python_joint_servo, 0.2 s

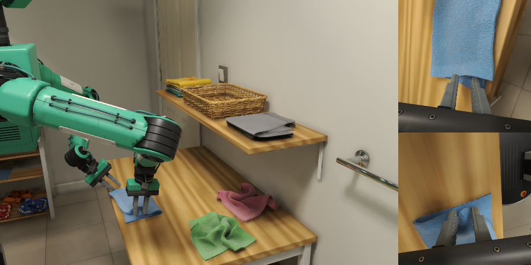R joints 73 26 -115 104 76 -60 -7, 421 -70 34, -17 6 -98, -99 1 17, 24. L joints 55 44 -125 126 -14 -79 27, 370 177 30, 66 -7 -75, -75 -1 -66, 20. Torso joints 721. Base. Camera 228 -1192 679, 34 89 -30, 93 -37 -2
right.servo_j([1.271, 0.455, -2.014, 1.808, 1.323, -1.054, -0.129])
right.gripper.move(0.024)
left.servo_j([0.960, 0.766, -2.187, 2.208, -0.238, -1.371, 0.478])
left.gripper.move(0.020)
torso.move(0.721)
base.move(0.000, 0.000, 0.000)

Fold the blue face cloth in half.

right.servo_j([1.281, 0.458, -2.033, 1.837, 1.271, -1.038, -0.083])
left.servo_j([0.969, 0.770, -2.183, 2.221, -0.219, -1.372, 0.468])
